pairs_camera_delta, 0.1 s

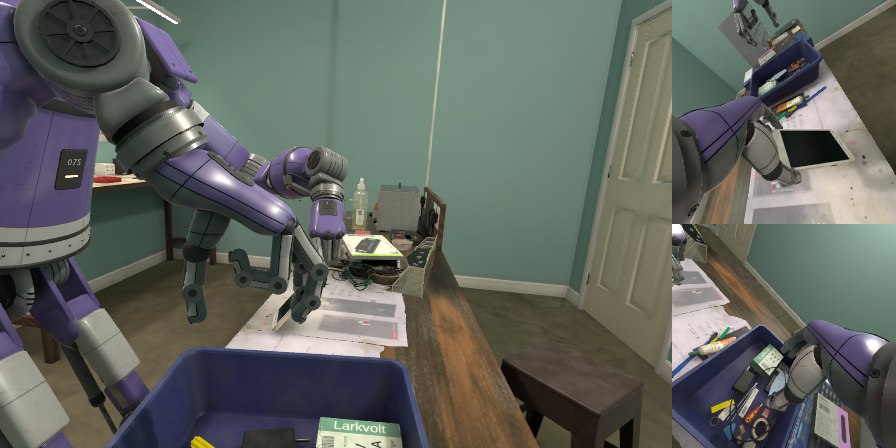R -77 73 319, -5 98 20, 98 1 19, 72, tips 15 3 125, 24 91 126, 7 90 125, -10 40 66. L -33 91 672, -5 98 18, -11 -18 98, 47, tips 14 -4 124, 15 -88 123, 6 -45 63, -10 -43 55. Base. Camera 329, 5 -98 -20

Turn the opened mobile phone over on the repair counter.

R: position x=+0 y=+0 z=+0 grip=-1 thumb thumb_x=+0 thumb_y=+0 thumb_z=+0 index index_x=+0 index_y=+0 index_z=+0 middle middle_x=+0 middle_y=+0 middle_z=+0 ring ring_x=+0 ring_y=+0 ring_z=+0 | L: position x=+24 y=+30 z=+9 rotation rx=+0.0 ry=+0.0 rz=-0.4 grip=-15 thumb thumb_x=+2 thumb_y=-12 thumb_z=+0 index index_x=+1 index_y=+12 index_z=+0 middle middle_x=+0 middle_y=+0 middle_z=+0 ring ring_x=+0 ring_y=+0 ring_z=+0 | base forward=+0 left=+0 turn_left=+0.0
